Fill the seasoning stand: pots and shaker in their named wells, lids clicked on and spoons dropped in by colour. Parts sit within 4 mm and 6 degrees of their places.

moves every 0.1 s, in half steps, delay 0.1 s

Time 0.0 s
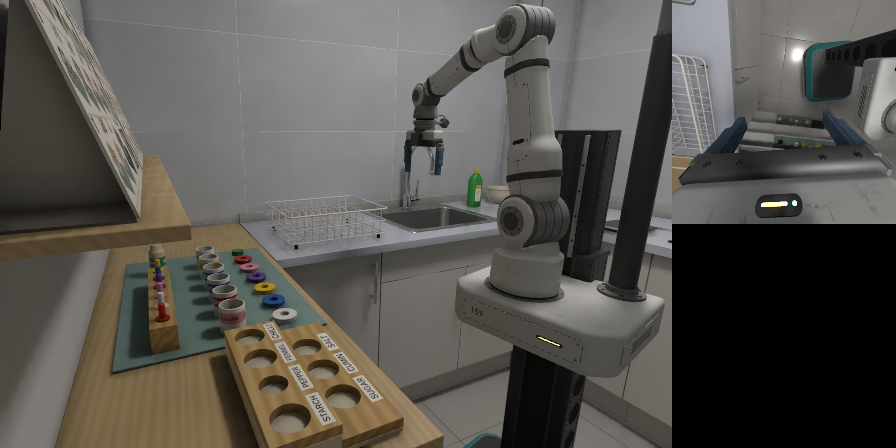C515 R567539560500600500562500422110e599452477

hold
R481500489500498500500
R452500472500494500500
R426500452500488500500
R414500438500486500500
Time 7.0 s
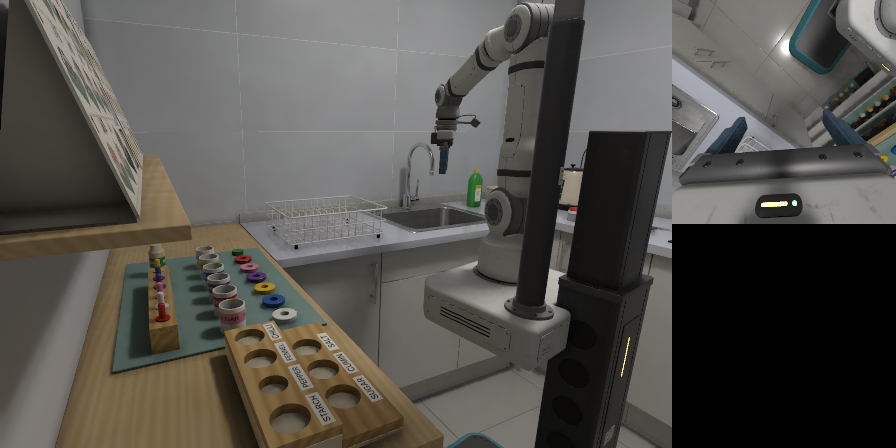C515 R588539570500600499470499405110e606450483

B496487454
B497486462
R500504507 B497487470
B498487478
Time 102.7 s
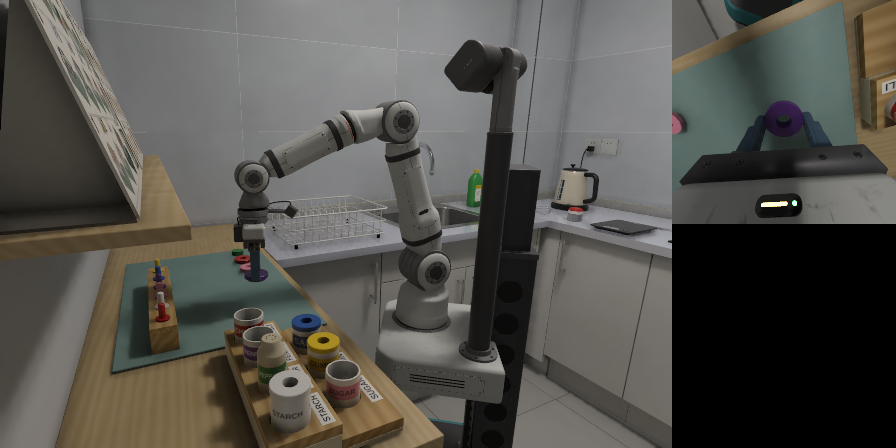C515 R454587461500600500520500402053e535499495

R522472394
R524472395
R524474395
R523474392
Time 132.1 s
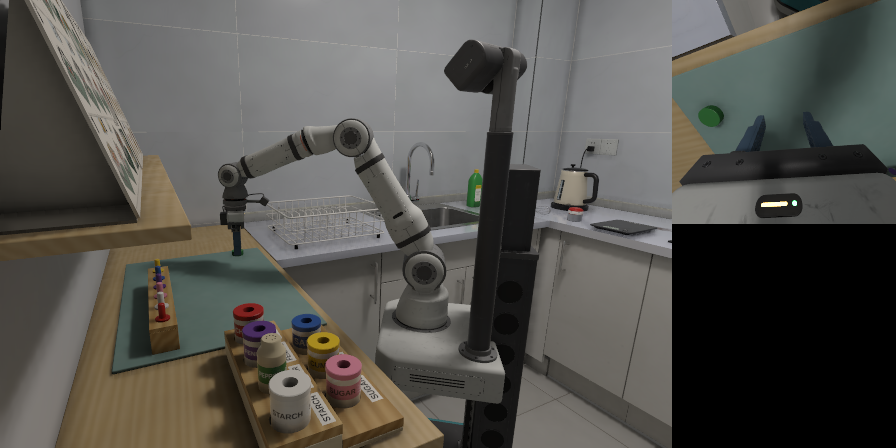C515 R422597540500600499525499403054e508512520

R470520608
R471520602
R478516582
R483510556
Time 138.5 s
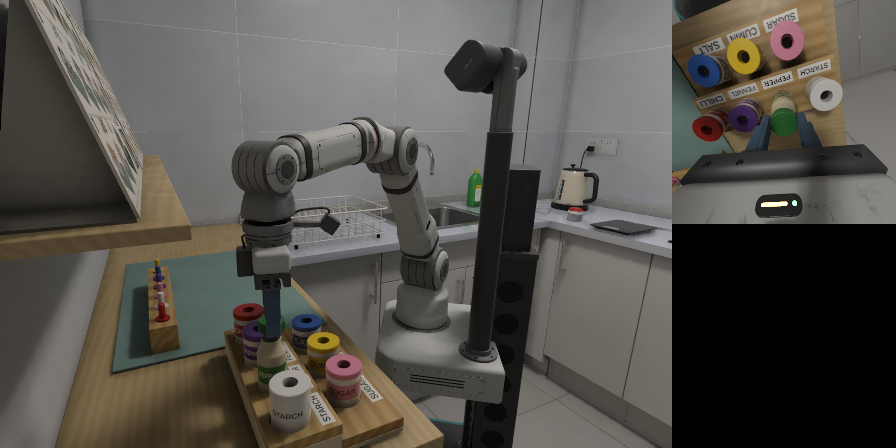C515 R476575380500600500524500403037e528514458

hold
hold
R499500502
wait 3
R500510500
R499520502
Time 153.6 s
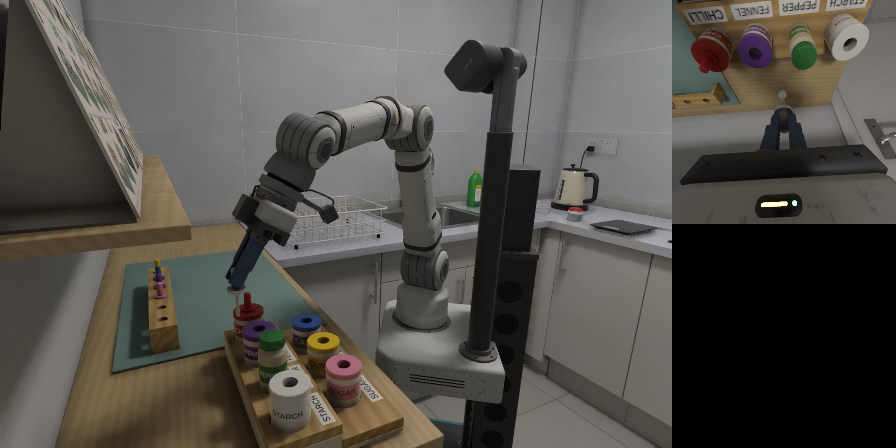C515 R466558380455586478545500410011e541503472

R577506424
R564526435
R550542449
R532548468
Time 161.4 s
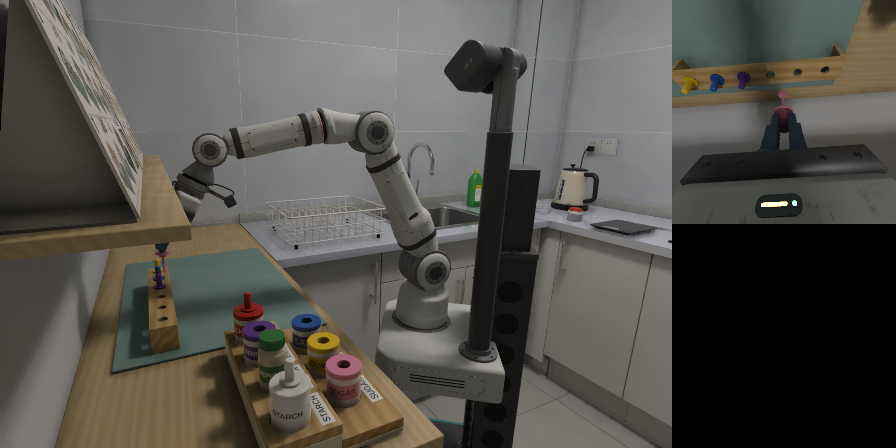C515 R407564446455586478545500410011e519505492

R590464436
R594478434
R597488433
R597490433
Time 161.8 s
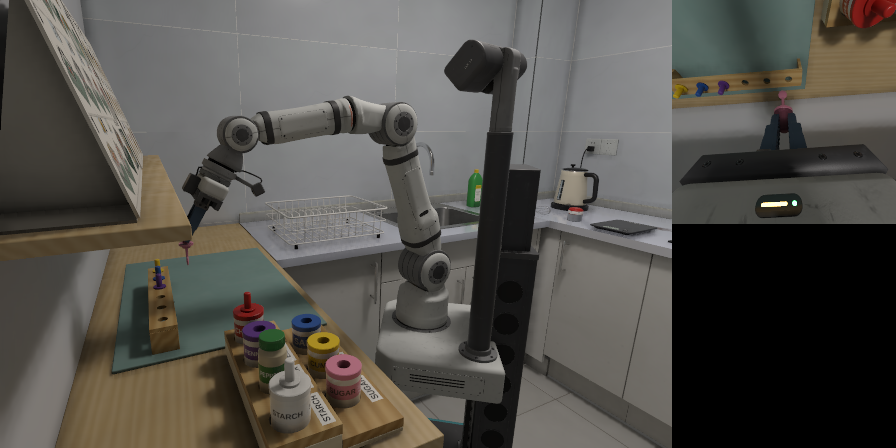C515 R429557432455586478545501410011e536499492

R597492433
R597494433499500497500
R597494433
R597494433
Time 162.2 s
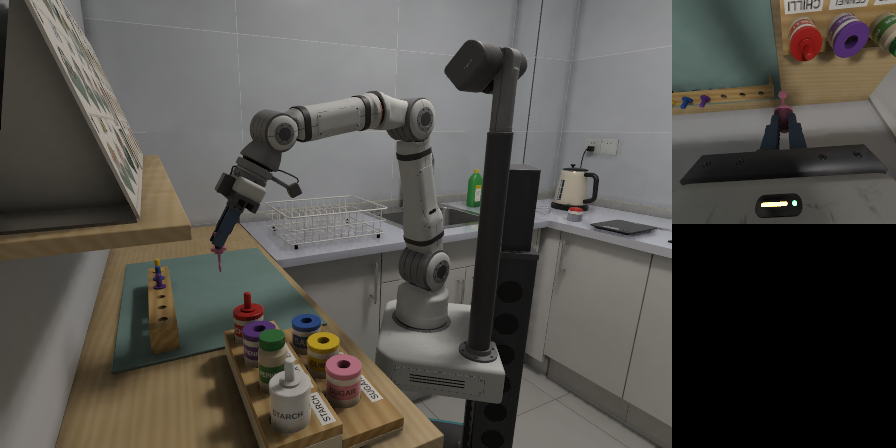C515 R449555418455587478544500410011e545497492

R597494433
R597494433
R597494433
R597496433
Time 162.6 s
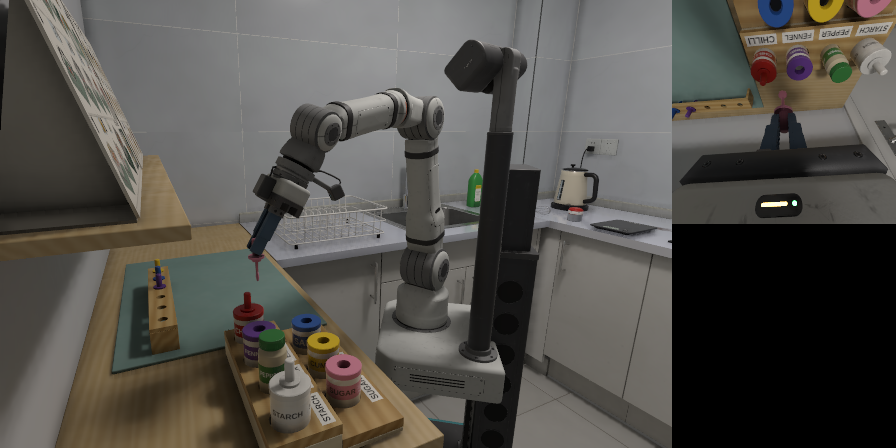C515 R470554404455587478544500410011e551497492

R598500431
R595508432
R593524435
R585542440
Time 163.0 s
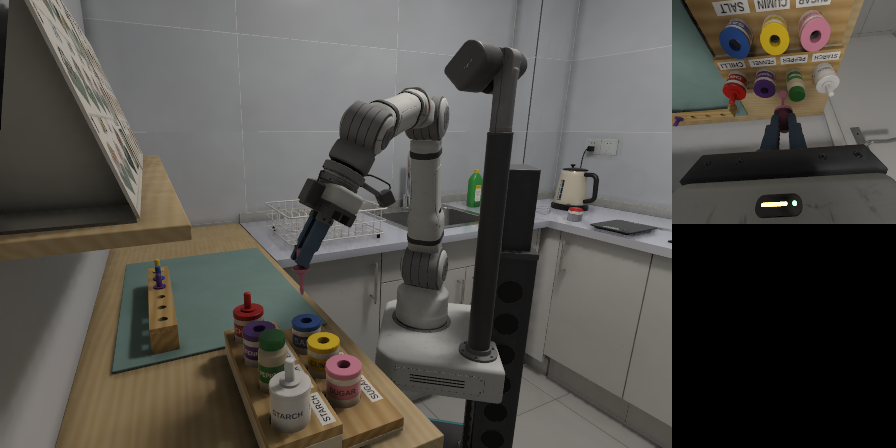C515 R490556390455587478544500410011e553497488

R570566451
R551582465
R528576480
R513556492
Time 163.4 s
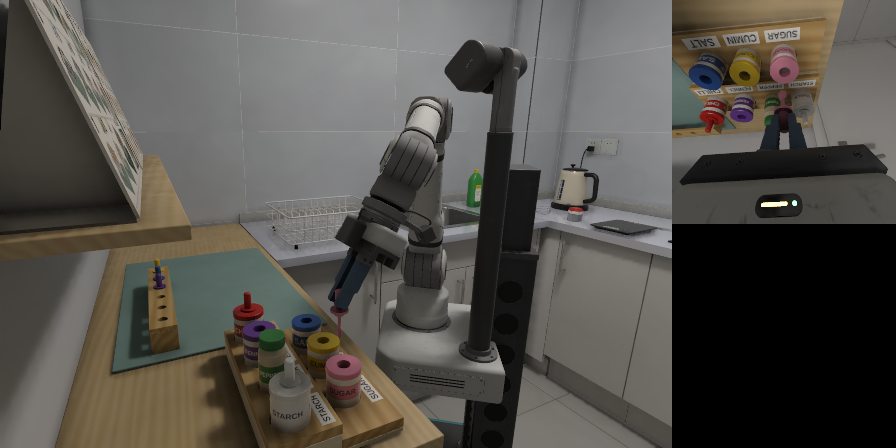C515 R501571382455587478545500410011e554498482

R504530498
hold
hold
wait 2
R499510502
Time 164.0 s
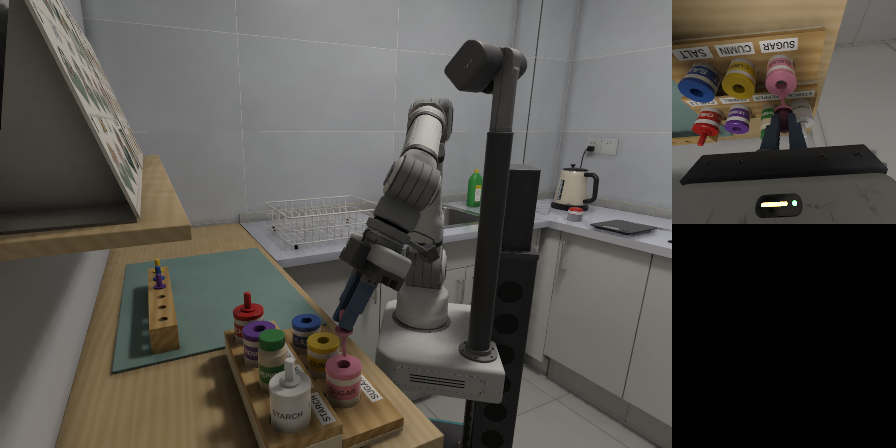C515 R502574382456587478545500411011e553499481

R498524503
R498542503
R499552502
R500554500
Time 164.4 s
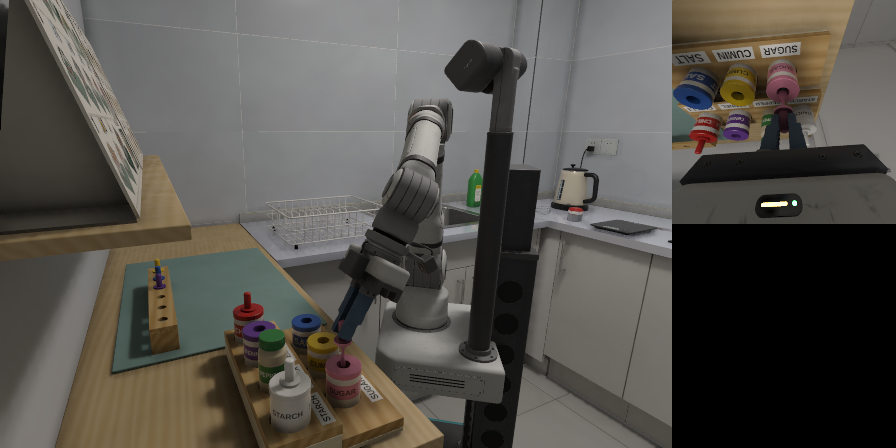C515 R502582382456587478545500411011e553499479

R500544500500500500517
R500528500
R500514500
hold
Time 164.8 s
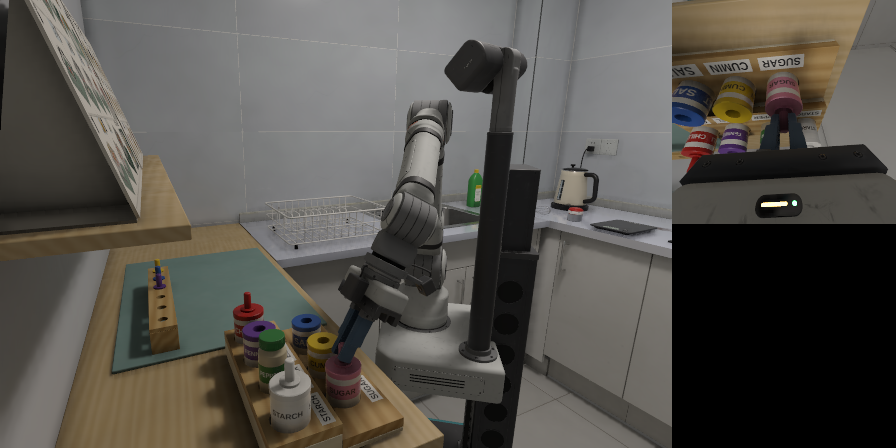C515 R502589382456587478545500411021e552500477

hold
hold
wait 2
R499472502
R497444505
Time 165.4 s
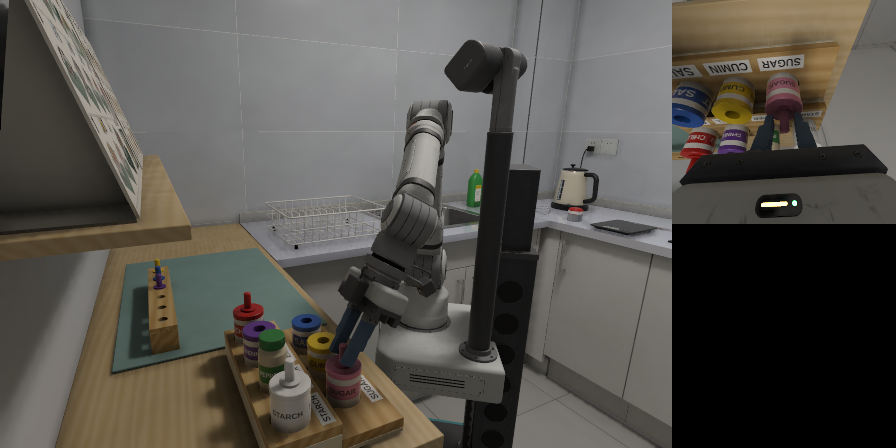C515 R502589382456587478545500411028e552500477

R489416512
R478406519500500500503
R460408533
R446422548
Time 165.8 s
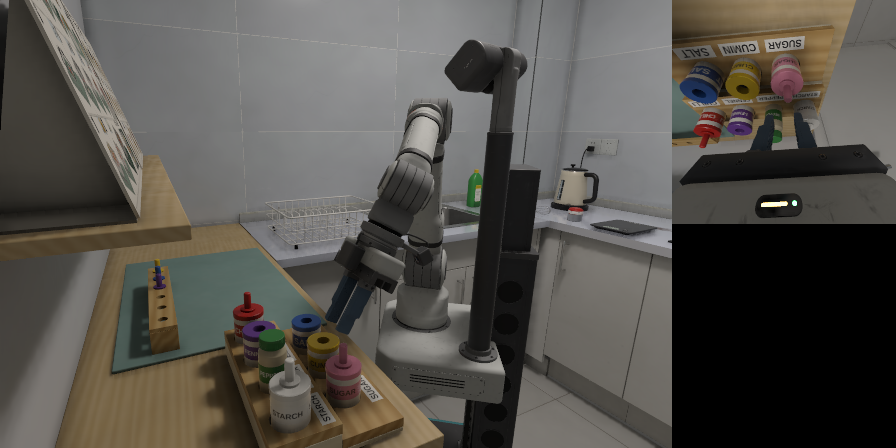C515 R499574384455587478545500411028e553498483

R429450561
R418474567
R412496571
R412510571
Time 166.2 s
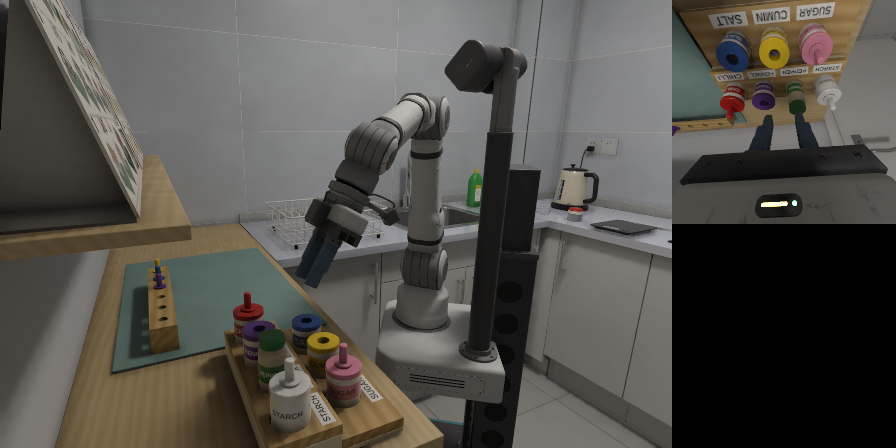C515 R483562398456587478545500411031e553497492

R414518572
R414522572
R414522572
R415524570
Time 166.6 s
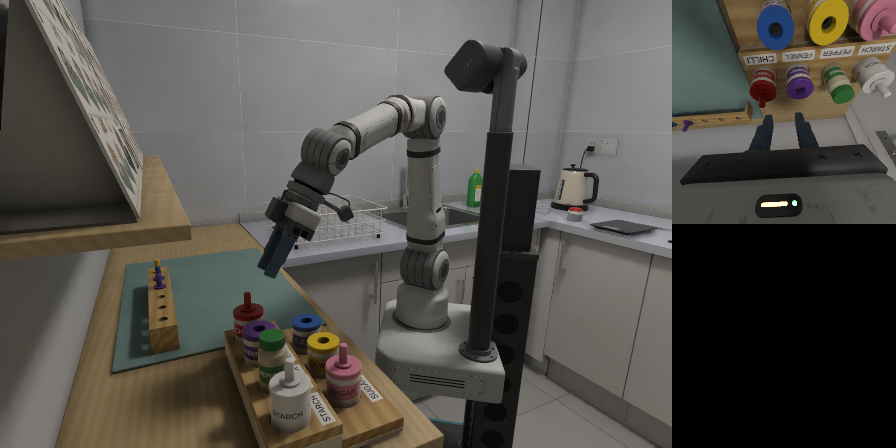C515 R465566413456587477545500411031e550496495

R415522570
R414522572
R414522572
R414522572
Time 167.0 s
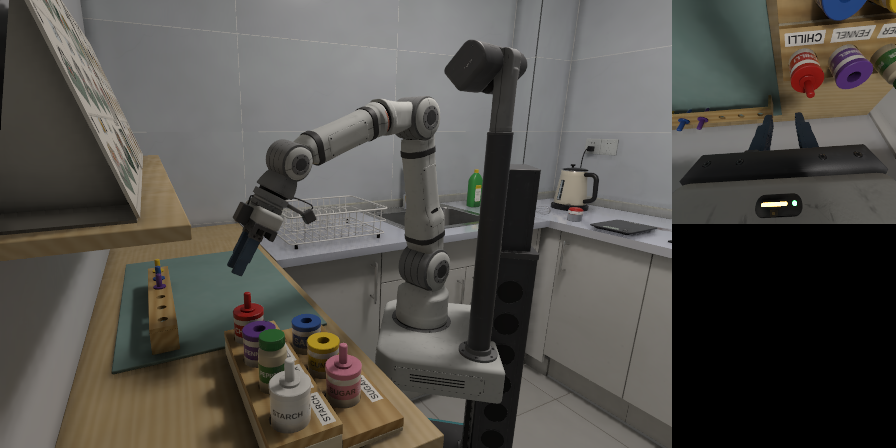C515 R447571428456587478545500411031e544497495

R415522570
R415522570
R414524572
R414524572
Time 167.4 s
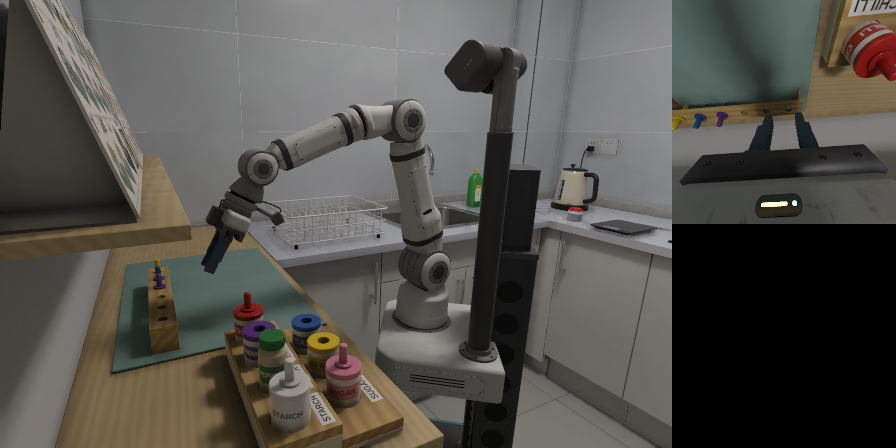C515 R431575440456587478545500411031e537499494

R412522571
R415522570
R418522570
R421520565
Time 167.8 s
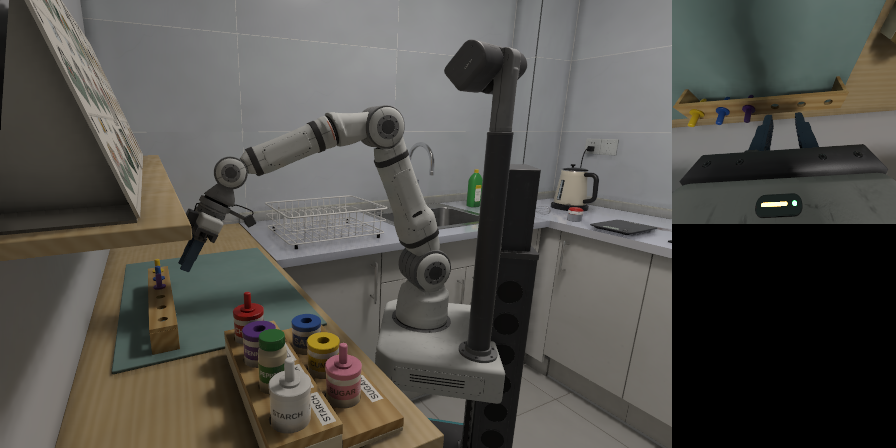C515 R413580455456587478545500411031e524503495

R438516552
R458510537
R480504518
R494500505
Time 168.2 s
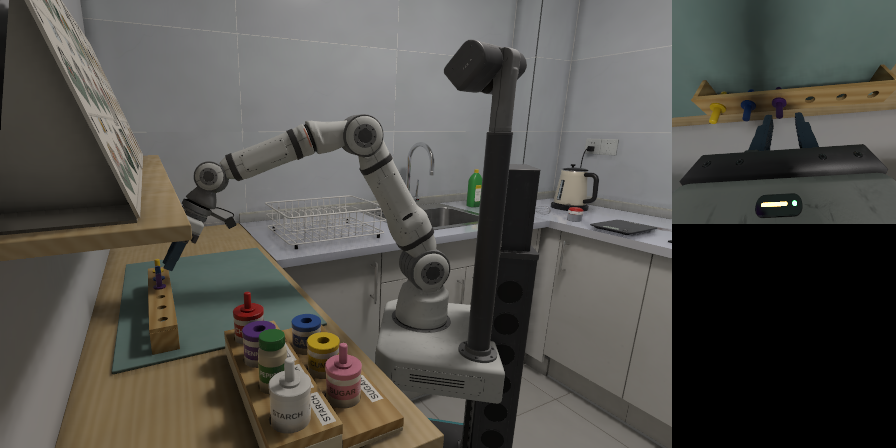C515 R399584467456587478545500411031e513508497

hold
R500498500
R497504498
R486530493
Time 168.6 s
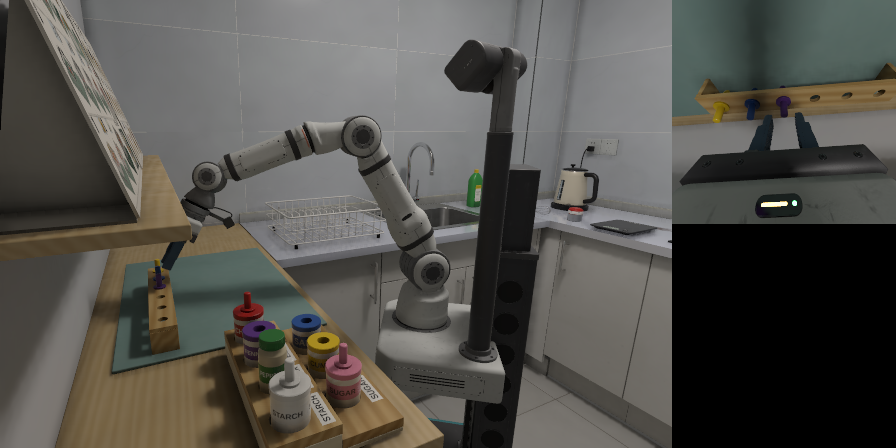C515 R399583467456587478545500410031e513508497

R473554486500500500469
R475554487
R484532491
hold
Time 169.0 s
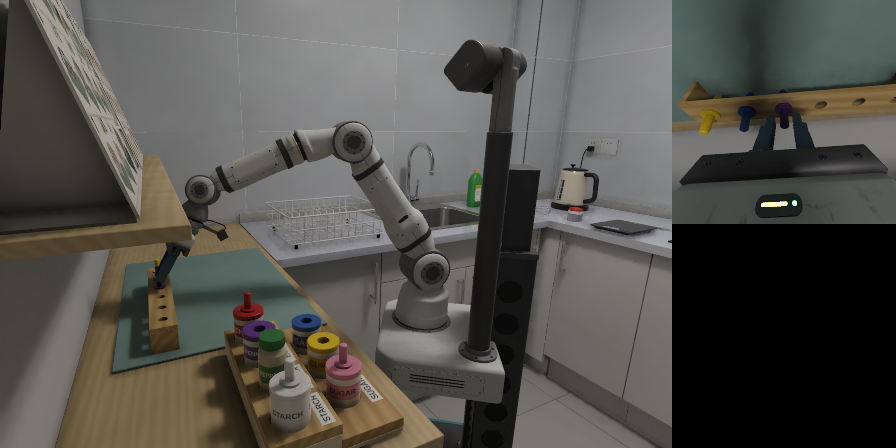C515 R394593465456587478545500410015e506512495

hold
hold
hold
hold
R499478497
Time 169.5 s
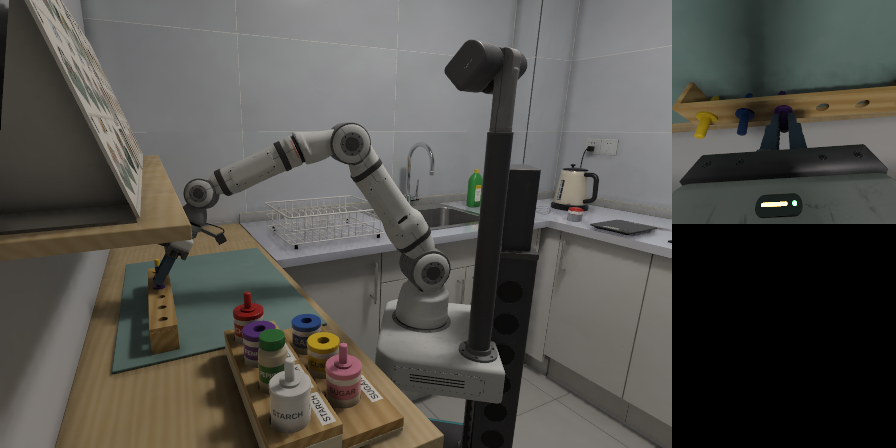C515 R394593465456587478544500410011e506512495

R501452498
R501430498
R508428496
R522434479
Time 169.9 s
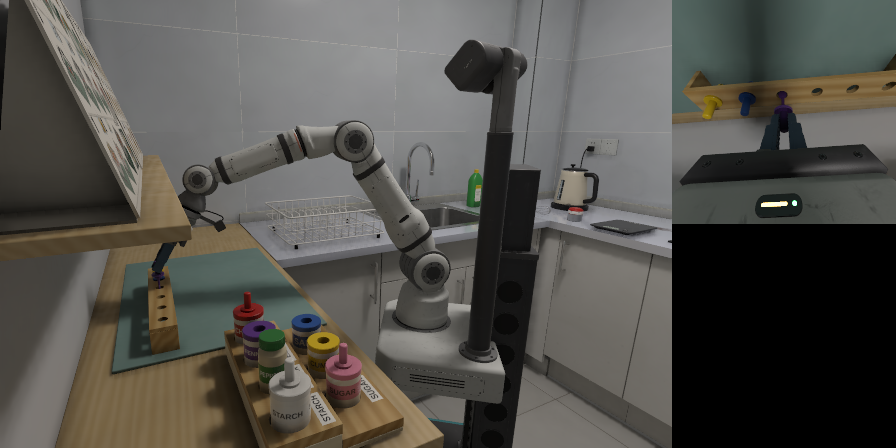C515 R394583464456587478544500410011e508511496

R542448461
R560464444
R572476433
R579482428
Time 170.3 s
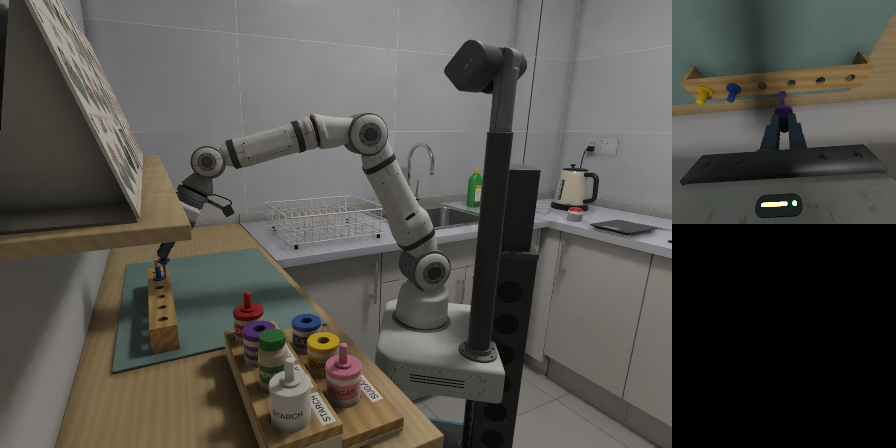C515 R405573454455587478544500410011e519505493

R580484426
R580486426
R580486426
R580486426
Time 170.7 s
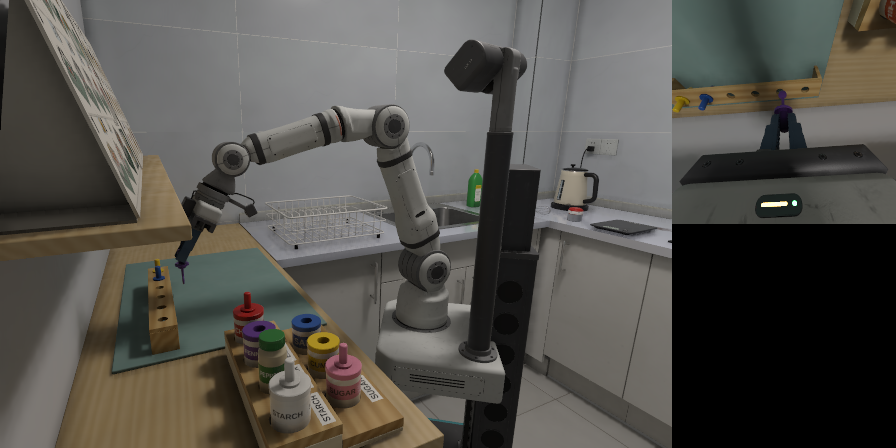C515 R422570438455587478544500410011e531501491

R578486425
R577486427
R579486428
R580486426
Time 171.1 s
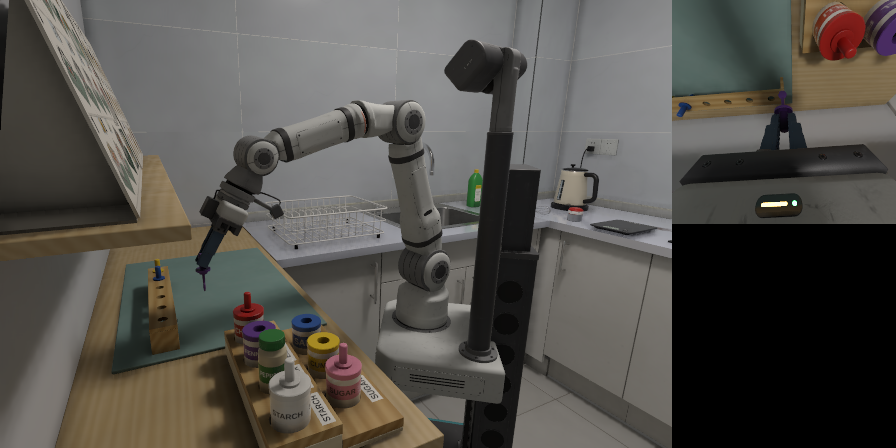C515 R439567423455587478544500410011e539499490

R580488426
R578490425
R577492427
R575500430
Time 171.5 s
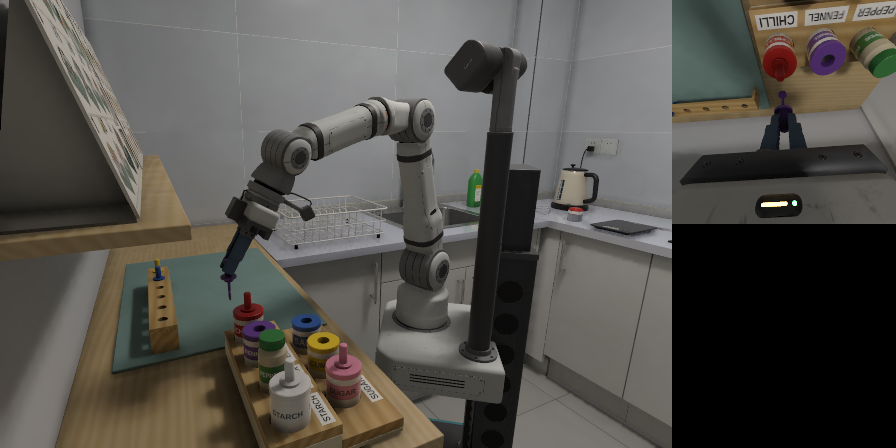C515 R455564408455587478544500410011e544498488

R569508435
R549518454
R529522472
R512516489
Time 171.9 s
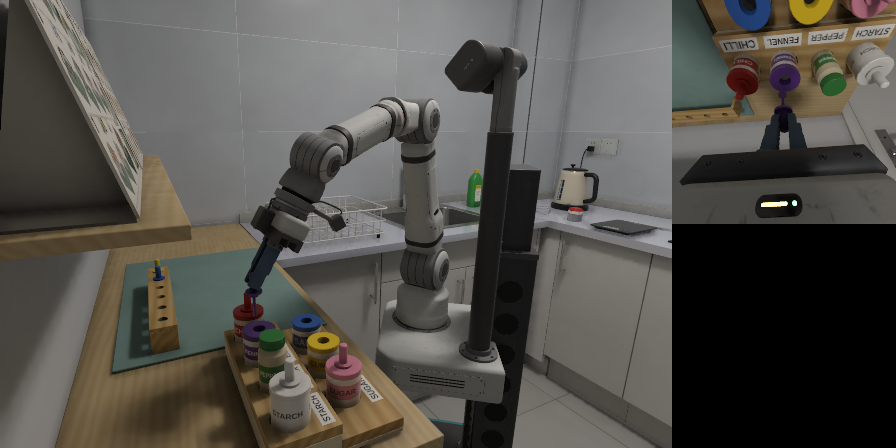C515 R466567398455587478545500410011e546499485

hold
hold
hold
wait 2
R501508503
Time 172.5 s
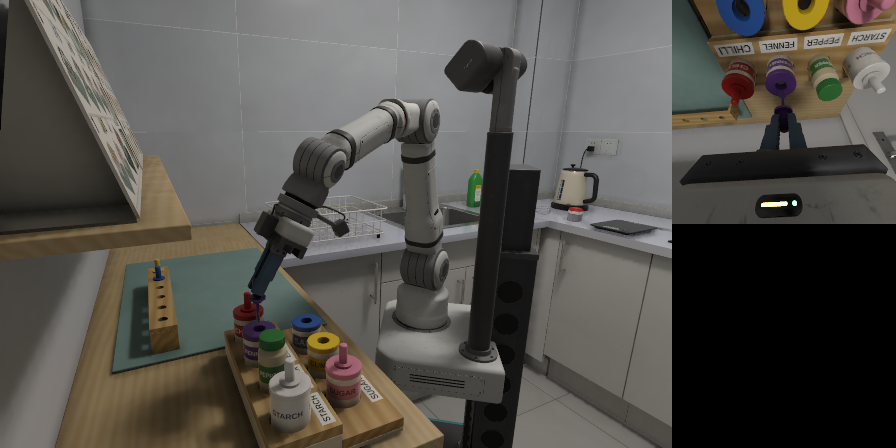C515 R467568397456587478545500411011e546499485

R499520504
R498538503
R499552502
R500556500
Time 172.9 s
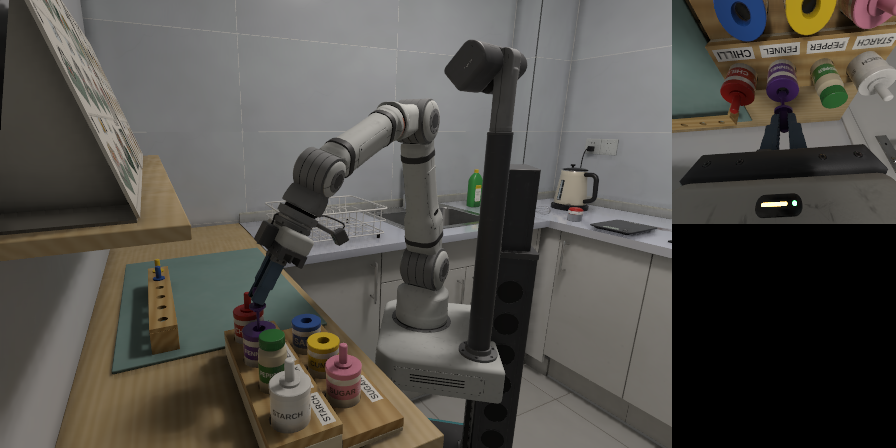C515 R467574398456587478545500411011e545499484

R500546500500500500517
R500528500
R500512500
hold
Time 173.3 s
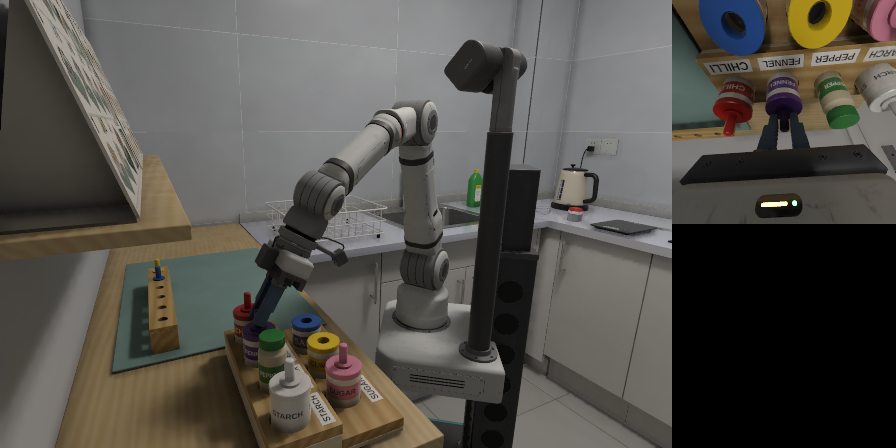C515 R467582398456587478545500411025e544500482

hold
R500500500
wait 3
R502474501
R499450502
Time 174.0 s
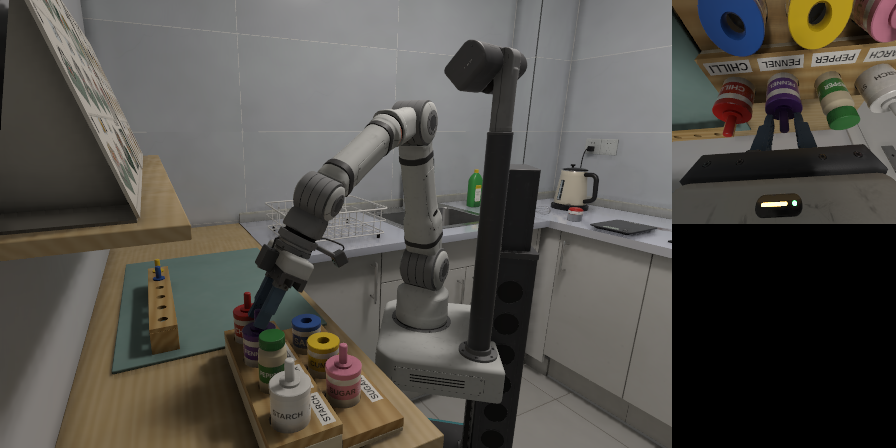C515 R467581398456587478545500411028e544499483

R494440508
R482450519500500500503
R462468542
R444484564
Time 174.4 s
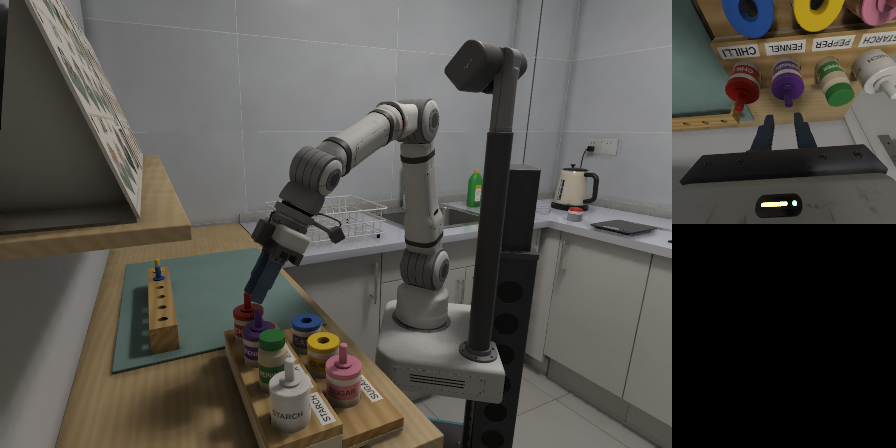C515 R463570402456587478545500411031e545498486

R432500577
R426510583
R423514583
R425514584
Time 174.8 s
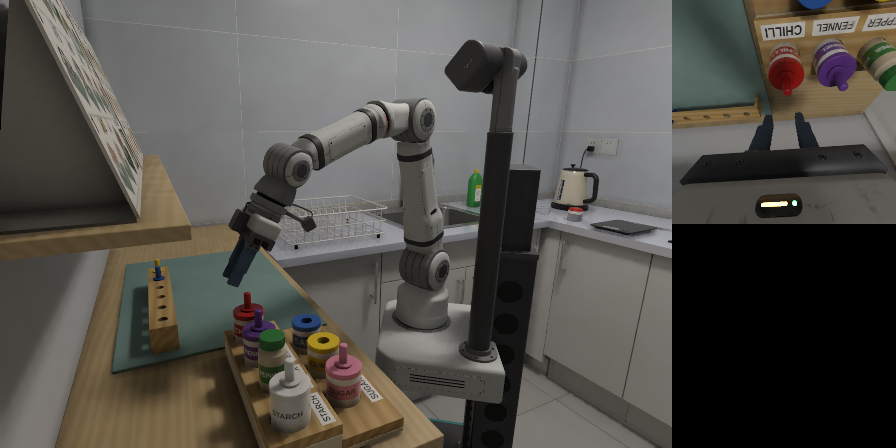C515 R450571416456587478545500411031e543498490

R425514584
R425514584
R425514584
R426514583
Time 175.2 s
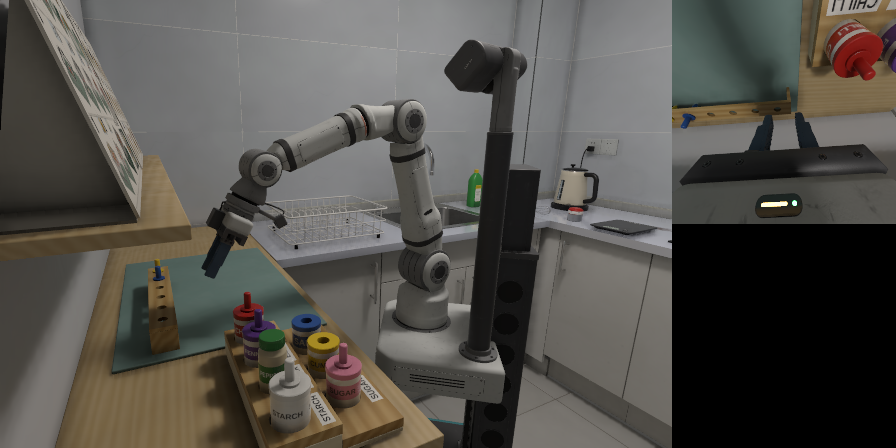C515 R432575436456587478545500411031e536499493

R426512583
R426514583
R425514584
R425514584
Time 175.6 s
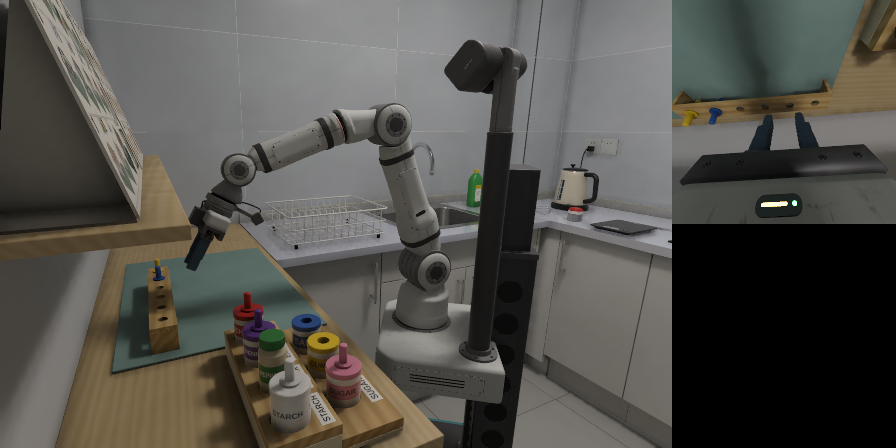C515 R416578453456587478545500411031e527502495

R425514584
R426514583
R427516581
R433516576
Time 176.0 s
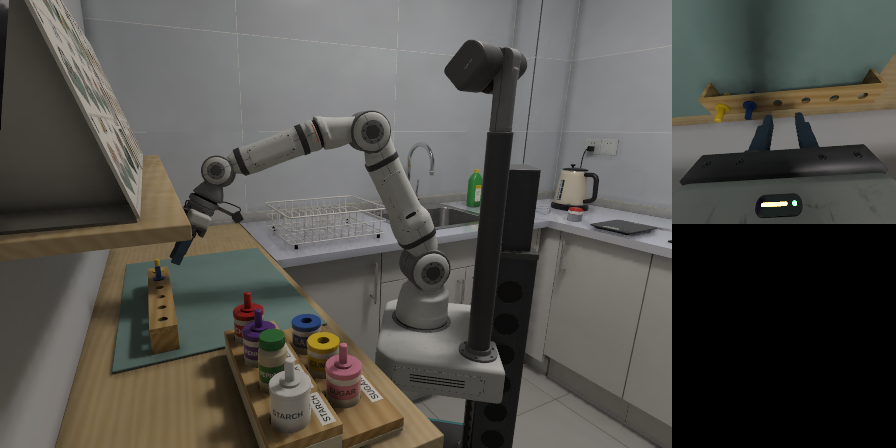C515 R401581471456587478545500411031e515506499

R448514559
R464512541
R482508519
hold
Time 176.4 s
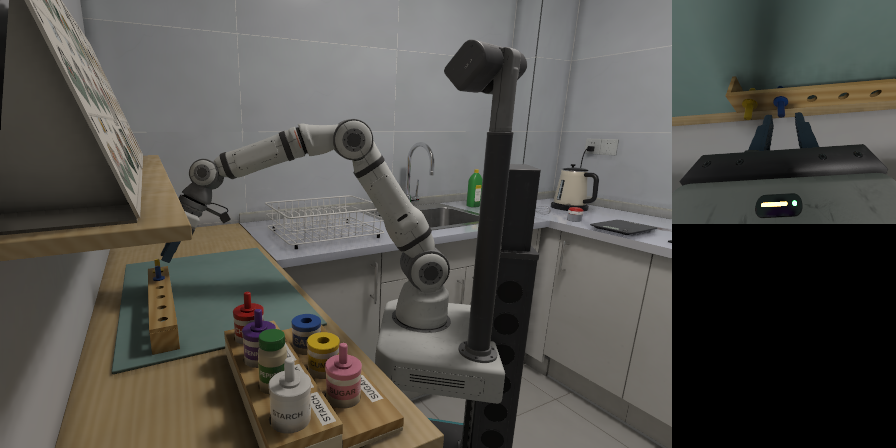C515 R392583480456587478545500411031e509510501

R500500500
hold
hold
hold
R487530494
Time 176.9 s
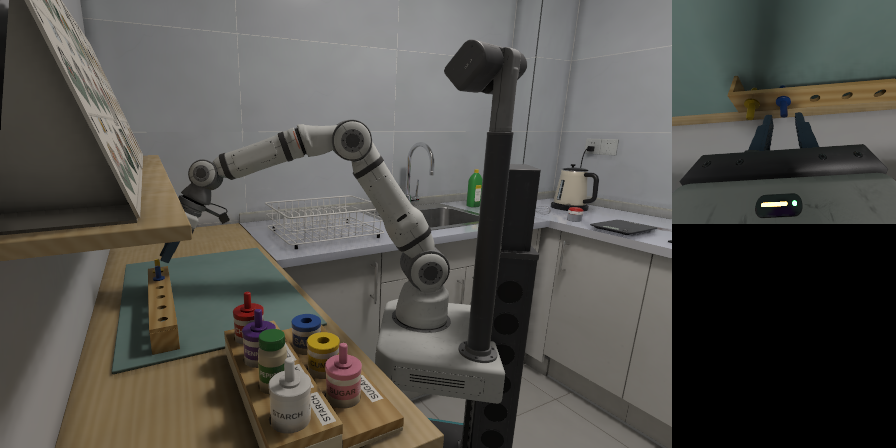C515 R392584480456587478545500410031e508510501

R475556487499500502469
R473556486
R486530493
R495508497
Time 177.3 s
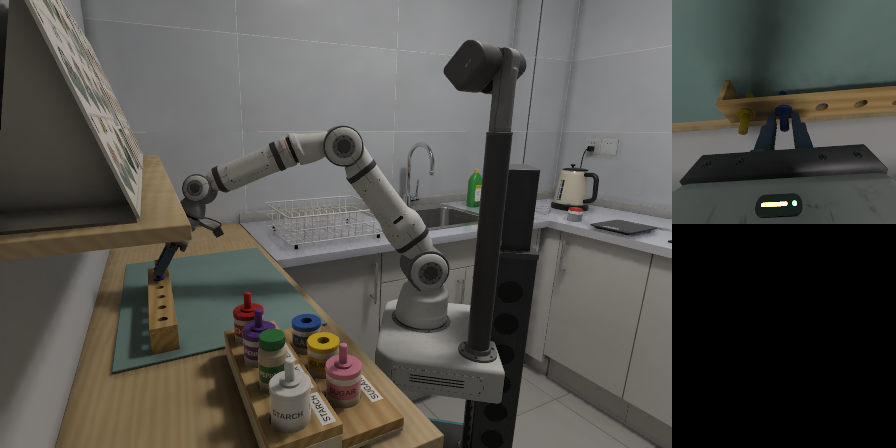C515 R388593478455587478545500410013e502514500

hold
hold
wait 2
R499478497
R501452498
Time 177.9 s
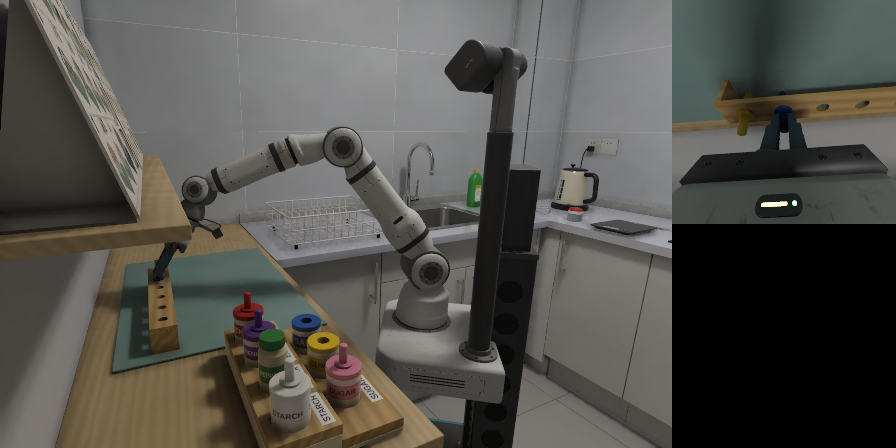C515 R388593478455587478544500410011e503514500

R502426497
R509422497
R529430483
R550446469
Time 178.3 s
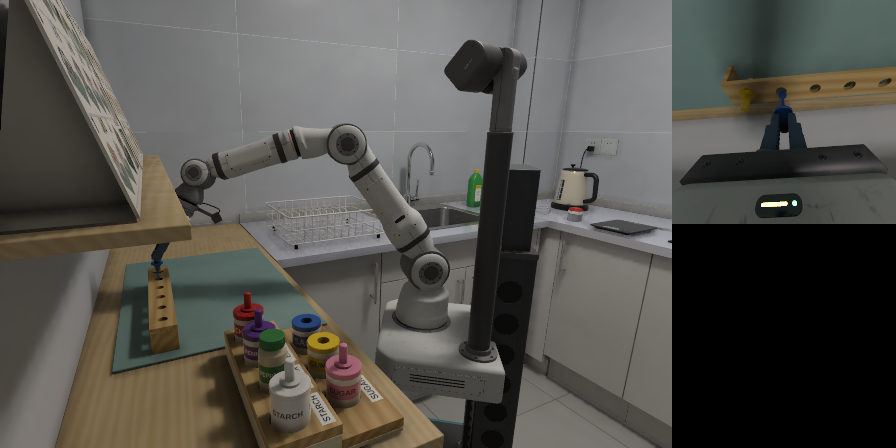C515 R388581477455587478545500410011e506512500

R573464453
R585476447
R591486441
R593494442
